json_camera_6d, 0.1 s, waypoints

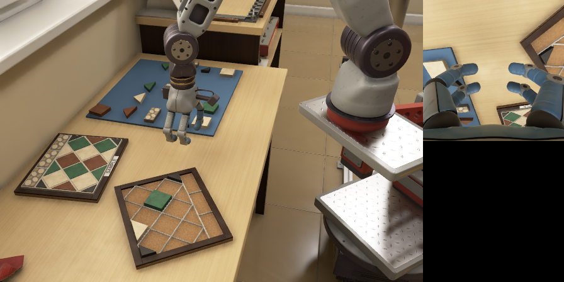R -67 -14 1060, 1 81 59, -34 55 -76, 47, tips 19 -32 131, 18 32 130, -18 31 130, -18 -32 130. Base. Camera 670, 0 -81 -59
{"arm": {"position": [-0.067, -0.014, 1.060], "rotation": [0.941, 0.193, -0.279, -0.339, 0.552, -0.761], "gripper": 0.047, "thumb": [0.019, -0.032, 0.131], "index": [0.018, 0.032, 0.130], "middle": [-0.018, 0.031, 0.130], "ring": [-0.018, -0.032, 0.130]}, "base": [0.000, 0.000, 0.000]}

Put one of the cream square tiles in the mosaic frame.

{"arm": {"position": [-0.046, -0.052, 1.114], "rotation": [0.949, 0.178, -0.260, -0.315, 0.559, -0.767], "gripper": 0.047, "thumb": [0.019, -0.032, 0.131], "index": [0.018, 0.032, 0.130], "middle": [-0.018, 0.032, 0.130], "ring": [-0.018, -0.032, 0.130]}, "base": [0.000, 0.000, 0.000]}
